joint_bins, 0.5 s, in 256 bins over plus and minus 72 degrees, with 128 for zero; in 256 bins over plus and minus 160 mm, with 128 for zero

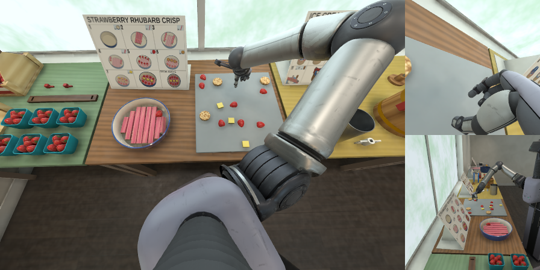R joints 147 50 3 107 -105 -58 112, 463 -397 82, -4 2 -100, 41 -91 -4, 23, tips 12 15 105, 12 64 105, 5 36 62, -8 34 55. Torso joints 712. Base. Head -26 67. Camera 103 -28 580, 35 -17 -92, -44 -90 0

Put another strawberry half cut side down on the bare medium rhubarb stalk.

151 128 77 119 118 179 103 73 128 128 128 128 128 128 128 128 128 128 128 128 128 128 128 128 128 128
